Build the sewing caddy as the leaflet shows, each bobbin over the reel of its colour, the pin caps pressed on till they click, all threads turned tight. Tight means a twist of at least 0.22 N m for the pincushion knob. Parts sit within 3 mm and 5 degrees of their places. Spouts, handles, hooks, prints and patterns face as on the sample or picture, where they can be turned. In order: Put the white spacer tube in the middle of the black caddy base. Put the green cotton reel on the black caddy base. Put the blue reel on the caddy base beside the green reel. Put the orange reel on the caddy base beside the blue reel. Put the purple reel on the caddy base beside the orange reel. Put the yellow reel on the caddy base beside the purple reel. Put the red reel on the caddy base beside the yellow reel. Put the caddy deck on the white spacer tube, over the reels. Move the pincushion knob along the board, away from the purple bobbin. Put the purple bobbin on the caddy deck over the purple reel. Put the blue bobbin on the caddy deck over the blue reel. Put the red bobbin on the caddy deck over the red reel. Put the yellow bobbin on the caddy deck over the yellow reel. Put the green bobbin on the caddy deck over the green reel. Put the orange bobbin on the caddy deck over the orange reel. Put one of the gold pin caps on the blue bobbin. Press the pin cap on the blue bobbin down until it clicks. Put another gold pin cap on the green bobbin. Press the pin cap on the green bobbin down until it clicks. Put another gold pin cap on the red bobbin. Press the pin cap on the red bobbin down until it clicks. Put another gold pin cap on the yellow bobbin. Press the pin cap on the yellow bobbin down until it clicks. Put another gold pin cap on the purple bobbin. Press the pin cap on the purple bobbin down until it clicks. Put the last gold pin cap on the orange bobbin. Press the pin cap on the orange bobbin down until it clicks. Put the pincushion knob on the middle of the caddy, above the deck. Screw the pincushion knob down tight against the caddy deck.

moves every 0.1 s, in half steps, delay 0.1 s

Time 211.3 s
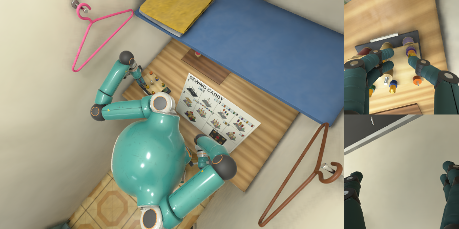C571 R512739227505501400535594503126t500425646i512574647m488574647e526675251 L420734381500600501458499591023t500519645i512480647m488479646e384694318

L508482513498498499500t500506501e498494523
L524486539498496499500t500494498
L541496560499494497500t500491497
L553506574501492498500
L563512578501490498500t500496499
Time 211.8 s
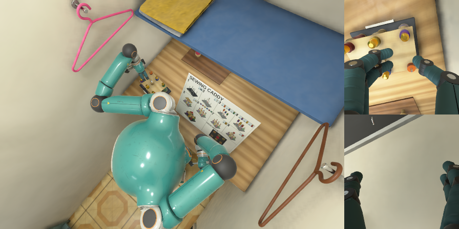C571 R512739228505501400535594503126t500425646i512574647m488574647e526675251 L427732390502600500454501589030t500526646i512478647m488478646e384692328

L568516577501490498500
L571520574502490497500e530514597
L570524571502490497500
L573524570504490498500
L574526569504490498500
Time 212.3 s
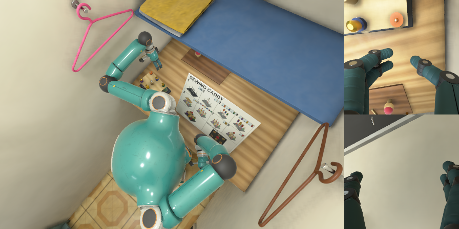C571 R512739228505501400535594503126t500425646i512574647m488574647e526675251 L446737411503600501446501584028t500523645i512478647m488478646e391693355

L572526567502490497500
L572524567502492497500
L575524567504492498500
L578522566504490498500
L576520565503490499500e572514565
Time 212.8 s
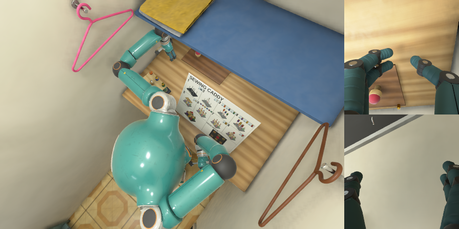C571 R512739228505501400535594503126t500425646i512574647m488574647e526675251 L464743428505600503440501580028t500523645i512478647m488478646e406696377

L576518565502490497500
L579516565502490497500
L580514563504490498500
L583512563504490498500
L583510563504492498500
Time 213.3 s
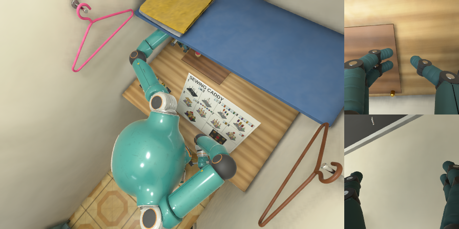C571 R512739228505501400535594503126t500425646i512574647m488574647e526675251 L488749447507600505432501573028t500523645i512478647m488478646e427698393

L584508561504492498500
L583506560504490498500
L583506560504490498500
L580506556503492499500
L571504549503492499500
